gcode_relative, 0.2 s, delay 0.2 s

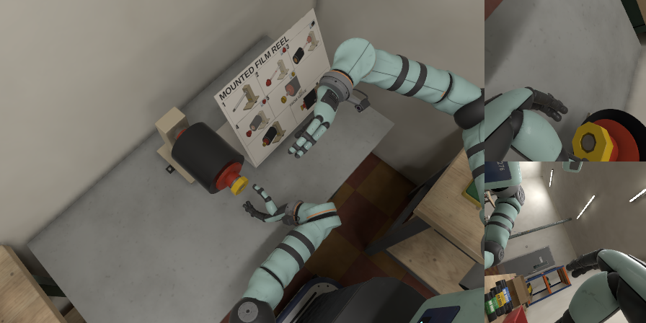R 453 -147 447, 15 79 -60, -38 60 70, 81, tips 13 -13 102, 18 91 103, 3 92 104. L 510 -72 151, 100 -1 0, 0 -48 88, 70, tips 16 1 104, 18 -81 105, 3 -80 105. Base. Camera 307 124 1053, 30 -26 -92, -72 -69 -4

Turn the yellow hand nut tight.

T2 G91 G1 X-10.2 Y-0.8 Z0.8 A0.0 B0.0 C0.0 S72.0
T2 M100 (index) -0.1 1.2 -0.7
